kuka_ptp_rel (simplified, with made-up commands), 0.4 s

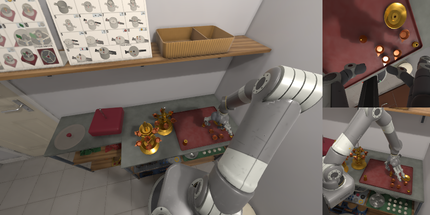R joints 13 35 5 111 -19 39 83, 557 -92 140, -1 -4 -100, -9 -100 4, 50, tips 0 -38 160, 30 118 163, 0 36 162, -30 125 157. Torso joints 843. Base. Head 18 50. Camera 13 180 908, 61 19 -77, 30 -95 0

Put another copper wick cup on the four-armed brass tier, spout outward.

PTP_REL {A1 0.63, A2 9.61, A3 -1.27, A4 -5.54, A5 0.38, A6 -4.44, A7 -1.26}
GRIP(50.8)
SET_index({index_x 0.0, index_y 2.2, index_z -2.0})
